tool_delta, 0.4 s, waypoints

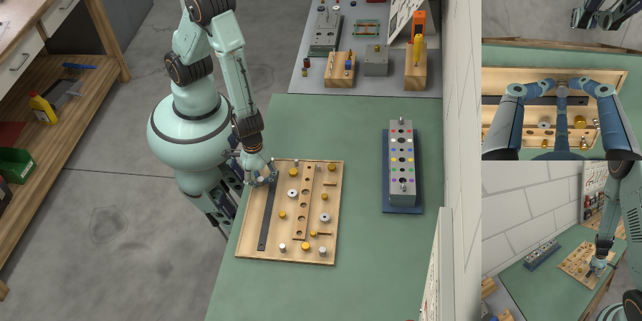R -145 1237 1067, 0 100 1, 64 0 77, 27, tips 0 -21 146, 19 11 146, -18 11 146. Base. Camera 1270, -12 72 68, 99 16 0

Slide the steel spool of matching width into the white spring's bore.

R499501496501500500493t500503500i495497499m505497499 B500500500
